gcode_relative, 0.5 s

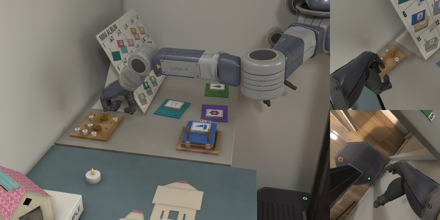R 103 -169 762, -65 4 -76, 76 7 -64, 96, tips 15 -12 123, 21 106 124, 4 106 125, -13 107 122, -28 104 102. L 608 310 876, -4 -15 -99, -97 25 0, 12, tips 18 -28 106, 18 -66 108, 6 -43 75, -10 -40 66, -21 -39 60. Base. Camera 273 1249 1401, 19 -87 -46, -98 -21 0

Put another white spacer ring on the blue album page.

T2 G91 G1 X64.9 Y10.2 Z-5.6 A-2.0 B0.4 C20.8 S11.7
